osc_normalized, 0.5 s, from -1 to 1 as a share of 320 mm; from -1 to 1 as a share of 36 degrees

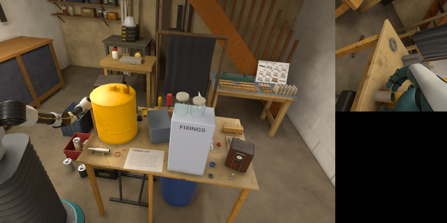R 525 -559 43, -33 -34 -88, 72 -69 0, 36, tips 15 21 124, 24 72 125, 6 72 125, -10 40 66, -21 39 59. Base. Camera -854 -641 1038, 77 -27 -57, -29 -96 5

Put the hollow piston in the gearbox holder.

[0.000, 0.000, 0.000, 0.000, 0.000, 0.000, 0.47, 0.000, 0.018, 0.000, 0.000, -0.016, 0.000, 0.000, -0.016, 0.000, 0.000, 0.000, 0.000, 0.000, 0.000, 0.000, 0.000, 0.000, 0.000]
